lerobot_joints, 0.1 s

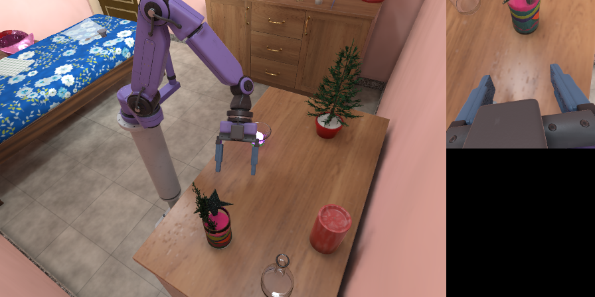R joints 22 -41 19 125 -61 55 132, 463 -95 87, 26 -67 -70, -92 -39 2, 82. Camera 698 -471 654, -39 55 -74, 85 52 -7
{"j1.pos": 22.1, "j2.pos": -41.5, "j3.pos": 18.6, "j4.pos": 124.9, "j5.pos": -61.3, "j6.pos": 54.8, "j7.pos": 131.6, "grip.pos": 87}

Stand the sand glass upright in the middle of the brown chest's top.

{"j1.pos": 24.3, "j2.pos": -42.1, "j3.pos": 22.8, "j4.pos": 126.7, "j5.pos": -73.1, "j6.pos": 59.1, "j7.pos": 142.8, "grip.pos": 96}
